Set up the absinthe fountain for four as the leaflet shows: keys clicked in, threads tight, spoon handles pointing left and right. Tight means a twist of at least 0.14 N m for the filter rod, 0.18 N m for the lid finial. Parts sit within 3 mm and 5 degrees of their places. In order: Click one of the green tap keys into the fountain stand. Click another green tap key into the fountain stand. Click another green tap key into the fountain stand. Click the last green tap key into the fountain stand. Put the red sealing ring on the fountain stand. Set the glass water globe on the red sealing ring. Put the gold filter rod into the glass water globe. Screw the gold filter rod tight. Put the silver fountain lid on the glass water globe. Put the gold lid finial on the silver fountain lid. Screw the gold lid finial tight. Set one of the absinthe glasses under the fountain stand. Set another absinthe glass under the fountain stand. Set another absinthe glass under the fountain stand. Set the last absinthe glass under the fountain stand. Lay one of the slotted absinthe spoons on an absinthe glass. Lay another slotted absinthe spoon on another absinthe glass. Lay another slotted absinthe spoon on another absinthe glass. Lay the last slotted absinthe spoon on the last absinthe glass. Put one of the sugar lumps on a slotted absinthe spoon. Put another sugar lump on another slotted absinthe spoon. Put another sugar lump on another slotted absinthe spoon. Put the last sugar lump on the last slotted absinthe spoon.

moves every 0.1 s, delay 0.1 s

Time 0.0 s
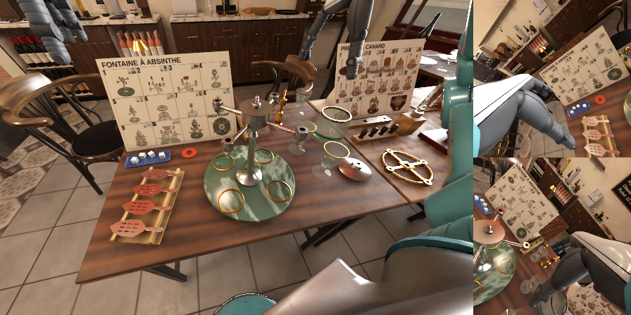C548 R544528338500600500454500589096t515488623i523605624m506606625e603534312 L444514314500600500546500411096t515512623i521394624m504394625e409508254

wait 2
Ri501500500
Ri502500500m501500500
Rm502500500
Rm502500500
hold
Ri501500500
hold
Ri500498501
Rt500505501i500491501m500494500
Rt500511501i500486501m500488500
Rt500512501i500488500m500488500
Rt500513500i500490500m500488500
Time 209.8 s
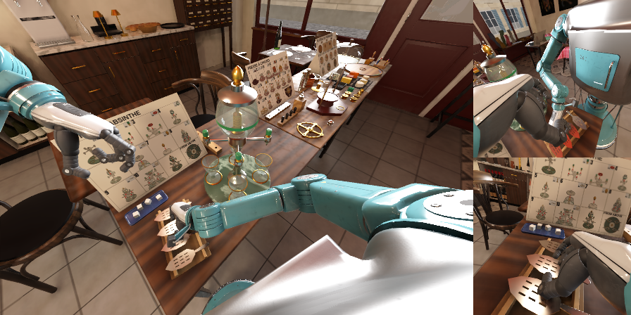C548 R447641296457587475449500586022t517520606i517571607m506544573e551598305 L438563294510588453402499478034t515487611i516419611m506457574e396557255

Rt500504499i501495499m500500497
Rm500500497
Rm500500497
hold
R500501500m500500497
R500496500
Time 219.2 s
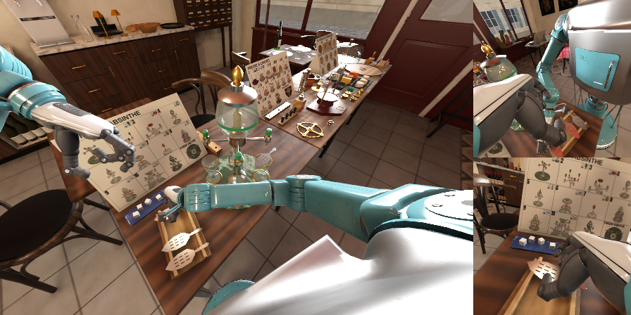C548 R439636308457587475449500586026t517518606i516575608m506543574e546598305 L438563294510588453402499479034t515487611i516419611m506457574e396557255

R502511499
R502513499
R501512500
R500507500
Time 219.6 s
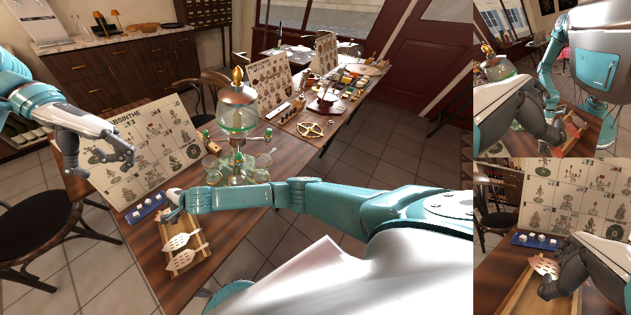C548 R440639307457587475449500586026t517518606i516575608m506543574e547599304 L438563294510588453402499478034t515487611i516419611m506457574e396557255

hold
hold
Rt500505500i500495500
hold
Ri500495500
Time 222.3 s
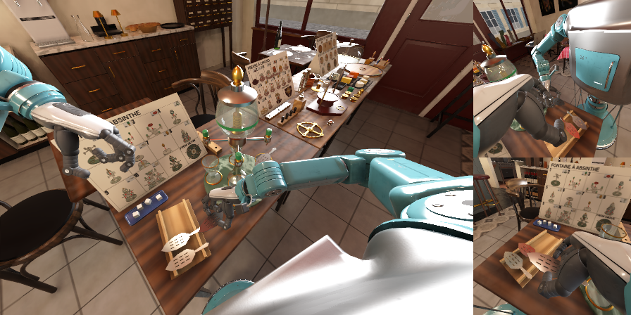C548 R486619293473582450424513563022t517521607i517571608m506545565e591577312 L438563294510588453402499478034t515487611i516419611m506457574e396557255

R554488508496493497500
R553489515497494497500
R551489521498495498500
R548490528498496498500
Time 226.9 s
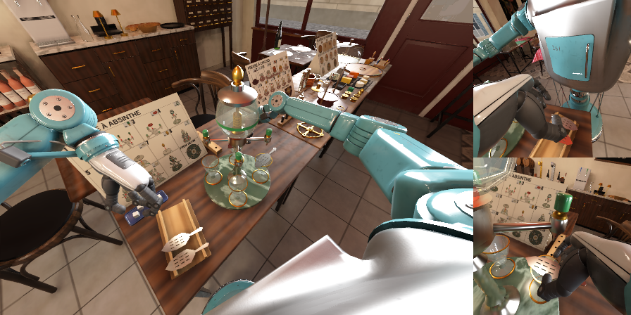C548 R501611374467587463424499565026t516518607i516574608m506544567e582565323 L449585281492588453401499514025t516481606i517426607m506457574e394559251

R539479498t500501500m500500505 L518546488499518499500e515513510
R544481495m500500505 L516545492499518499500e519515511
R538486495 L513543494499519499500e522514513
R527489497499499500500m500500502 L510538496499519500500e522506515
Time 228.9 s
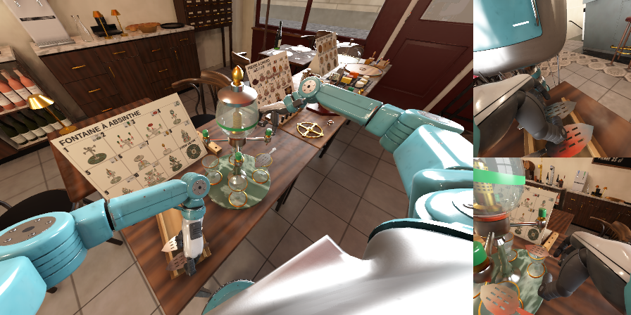C548 R522600372467587462424499565025t516519607i517575608m506543574e597557317 L461637273457587474449500586027t516482607i516425607m506457574e422574264

L500512500
L500507500
hold
L500501500t499500500
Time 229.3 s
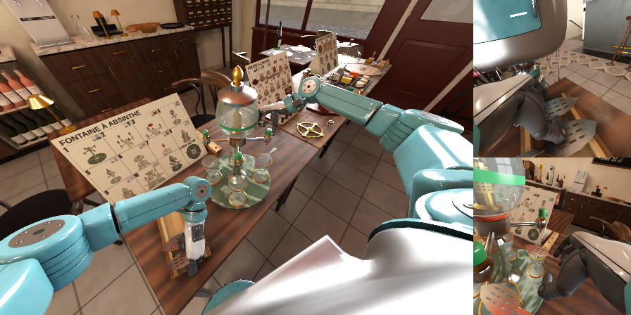C548 R522600372467587462424499565025t516519607i517575608m506543574e597557317 L461641273457587474449500586027t517482607i516425607m506457574e424576264

hold
Lt500495500i501505500
hold
Li501505500
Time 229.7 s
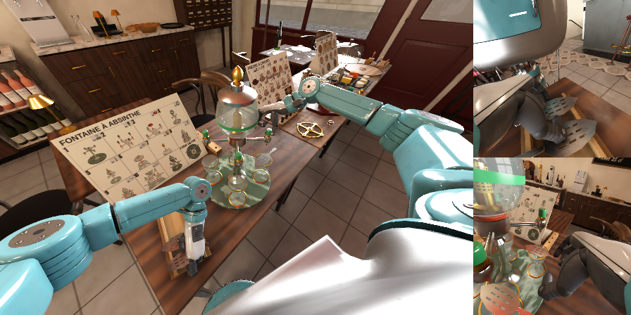C548 R522600372467587462424499565025t516519607i517575608m506543574e597557317 L461641273457587475449499586024t517481607i517427608m506457574e424576264

Li500505500
Lt499501500i500501500
Lt499498499i500503499m500500497
hold
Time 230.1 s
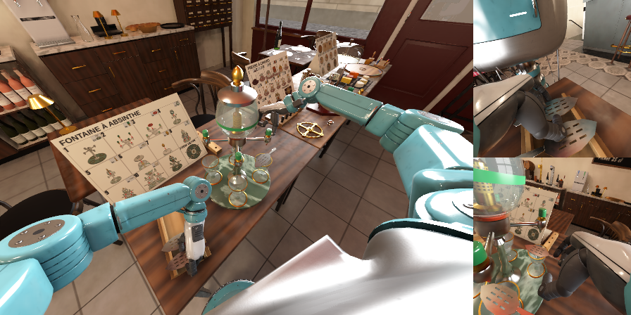C548 R522600372467587462424499565025t516519607i517575608m506543574e597557317 L461641273457587475449500586022t517480607i517430608m506457574e424576264

Lt500495499i501504499m500500497
Li501505499m500500497
Lm500500497
Lm500500497
L500498500
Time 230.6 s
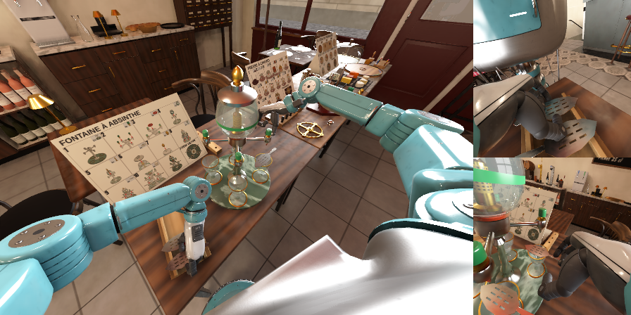C548 R522600372467587462424499565025t516519607i517575608m506543574e597557317 L461641273457587475449500586021t518479607i517429608m506456569e424576264

L500492500m500500497
L500488501500497500500m500500497
L501486503500491500500t499498499i500504499m500499498e491492501
L502487504499486500500i500503499m500499500
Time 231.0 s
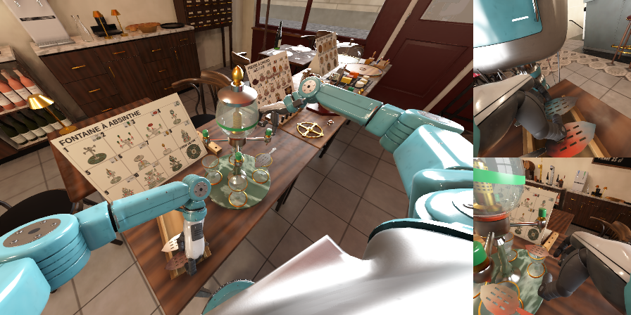C548 R522600372467586462424499565025t516519607i517575608m506543574e597557317 L461638273457587474447500585021t517479607i517429608m506456566e422575264

L503489506499482499500m500500502
L505491508500481499500
L505492508500481500500
L505492509500481500500
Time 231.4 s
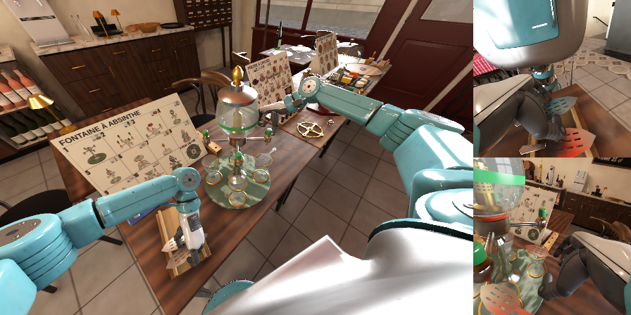C548 R522600372467587462424499565025t516519607i517575608m506543574e597557317 L463633275466587464429500570021t517479607i517429608m506456567e418573263

L505492509500481500500
L506492509500481500500
L506493509500481500500e489497495
L506493509500481500500e488496495
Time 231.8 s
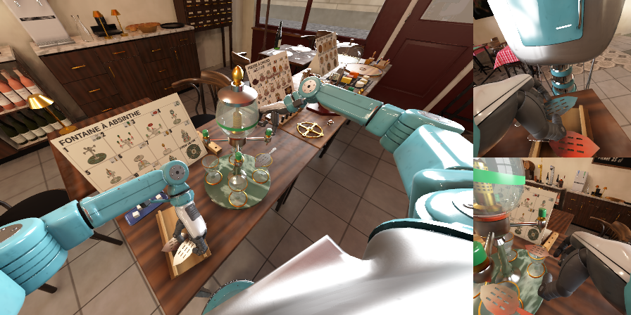C548 R522600372467587462424499565025t516519607i517575608m506543574e597557317 L465630278477587456412500547021t517479607i517429608m506456567e414573261

L505493509500481500500
L506492509500481500500
L506492510500481500500
L506493510500481500500
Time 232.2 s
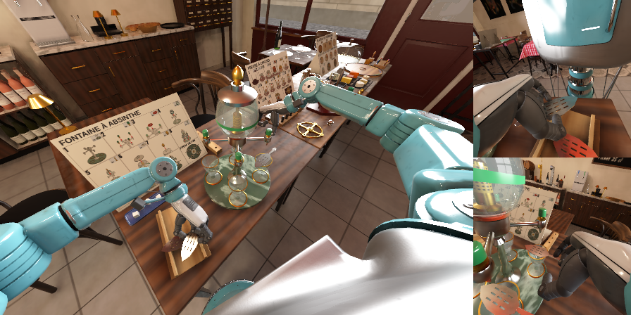C548 R522600372467586462424499565025t516519607i517575608m506543574e598557317 L468626282490587451402500520021t517479607i517429608m506456567e409572258

L506493510500481500500
L506492510500481500500
L507492511500481500500
L507492511500481500500
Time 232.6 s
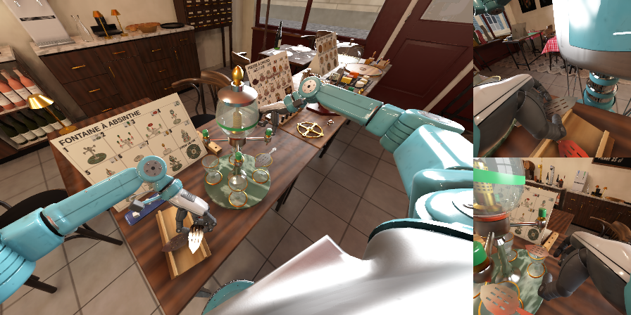C548 R522600372467586462424499565025t516519607i517575608m506543574e598557317 L472623286503587450400499492021t517479607i517429608m506456567e405572255

L508491512500481500500e490495493
L508491512500481500500e490493494
L508491512500481500500
L508491512500480500500
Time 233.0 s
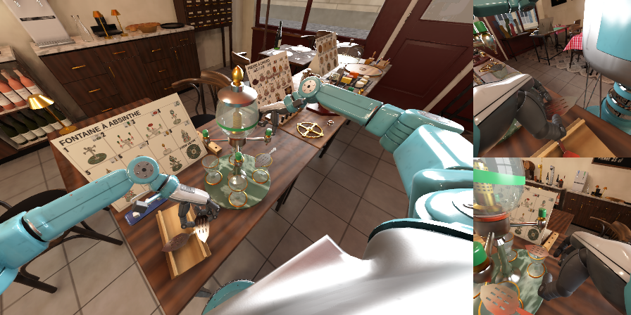C548 R522600372467587462424499565025t516519607i517575608m506543574e597557317 L475620291515587452405499468021t517479607i517429608m506456567e401571253

L508491513500480501500
L509492513500481500500
L509492512500481500500
L508492512500481500500
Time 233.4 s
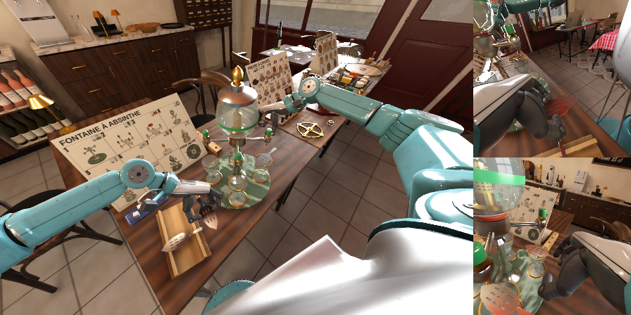C548 R522600372467586462424499565025t516519607i517575608m506543574e597557317 L480616297529587459420498439021t517479607i517429608m506456567e398569251

L508492512500481500500
L509493511500481500500
L509494511500481500500
L508495510500481500500
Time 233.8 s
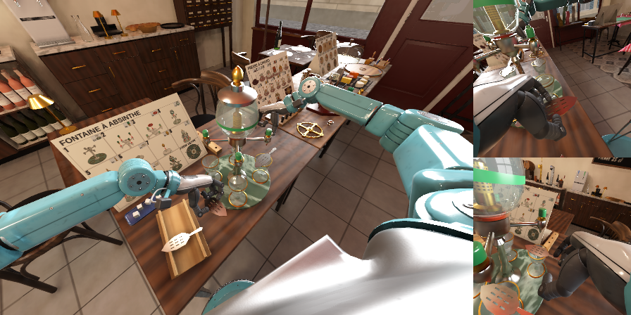C548 R522600372467586462424499565025t516519607i517575608m506543574e597557317 L484613303539587469441498420021t517479607i517429608m506456567e396566251

L508495509500481500500i501504498
L508495508500481500500t501497499i501505498
L507496508500480500500m500500499
L507497508500480500500i501506498m500499498
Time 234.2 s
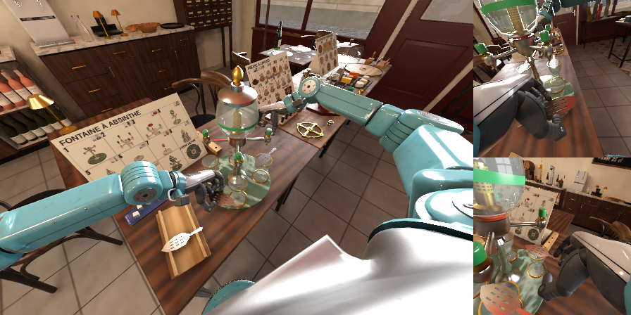C548 R522600372467587462424499565025t516519607i517575608m506543574e597557317 L487611307546587481465498406021t517479607i517429608m506456567e397566252

L507497508500481500500t500496499m500500497
L507497507500481500500m500499497e511512504
L507497507501480500500e513512505
L508498507501480500500
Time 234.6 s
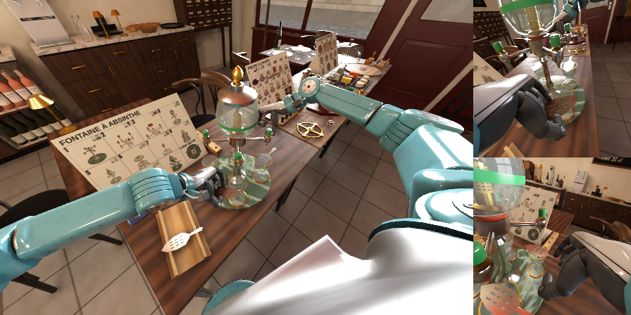C548 R522600372467587462424499565025t516519607i517575608m506543574e597557317 L490609311549587494493497400022t518479607i517430608m506456564e401571253

L508498507500481499500
L507499507500481500500
L507500506500481501500i500505498
L508500506501481500500t499497498i500504498m500500501
